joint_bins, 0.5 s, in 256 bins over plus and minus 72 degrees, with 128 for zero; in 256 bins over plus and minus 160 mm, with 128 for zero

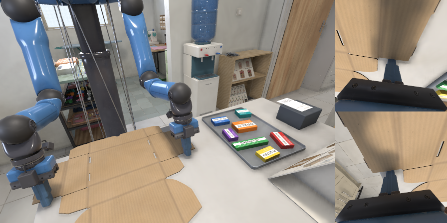R joints 2 16 91 0 -90 1, 591 -230 795, 28 -1 -96, 4 100 0, 0. L joints 2 18 87 1 -90 -4, 604 230 795, 26 -1 -97, 3 100 0, 0. Torso joints 632. Base. Camera 990 6 1234, -80 32 -51, 40 91 -5

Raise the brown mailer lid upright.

128 114 147 129 123 125 0 129 110 152 128 122 129 0 128 128 128 128
